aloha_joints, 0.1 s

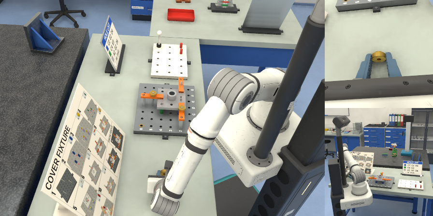R joints -108 57 94 -36 77 -21, 44 457 868, 72 -37 -58, -46 -89 0, 27. Torso joints 543. Base. Camera -497 773 1816, 63 -34 -70, -44 -90 4
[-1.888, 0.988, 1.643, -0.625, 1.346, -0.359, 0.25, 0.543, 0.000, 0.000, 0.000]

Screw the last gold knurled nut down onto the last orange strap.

[-1.888, 0.977, 1.651, -0.625, 1.344, -0.351, 0.17, 0.544, 0.000, 0.000, 0.000]
